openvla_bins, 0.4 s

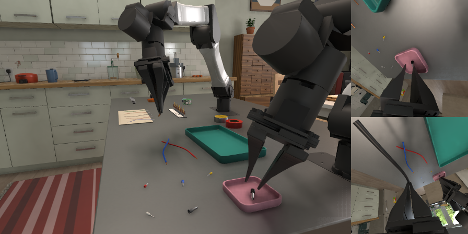R -38 -22 527, 8 94 -33, 99 -12 -10, 3. L 125 97 330, -44 89 6, 81 43 -41, 18. Camera 205, -2 -97 -23

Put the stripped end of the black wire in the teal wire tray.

186 140 123 122 121 139 0 128 93 106 127 128 128 218
